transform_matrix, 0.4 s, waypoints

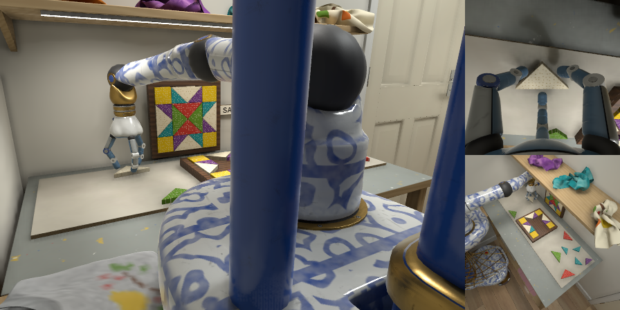R 688 125 34, 0 0 -100, -38 -93 0, 55, tips 0 -35 146, 31 17 146, -31 18 146. Base. Camera -238 275 339, 84 -45 -29, -47 -88 2
matrix: 0.926 -0.378 0.002 0.688 -0.378 -0.926 -0.004 0.125 0.004 0.003 -1.000 0.034; gripper: 0.055; thumb: 0.000 -0.035 0.146; index: 0.031 0.017 0.146; middle: -0.031 0.018 0.146
base: 0.000 0.000 0.000

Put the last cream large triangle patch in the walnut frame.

matrix: 0.927 -0.376 0.004 0.688 -0.376 -0.927 0.000 0.125 0.003 -0.001 -1.000 0.026; thumb: 0.000 -0.036 0.146; index: 0.031 0.018 0.147
base: 0.000 0.000 0.001
